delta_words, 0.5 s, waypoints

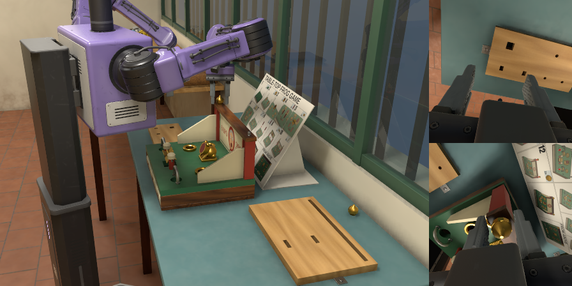R 21 438 1444, 0 100 0, 100 0 -2, 38. L -189 482 1710, 0 100 0, 32 0 -95, 69. Base. Camera 653, 0 38 92, 100 0 0

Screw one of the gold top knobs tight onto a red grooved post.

R left 3 near 2 ccw 68 L right 0 B500500500
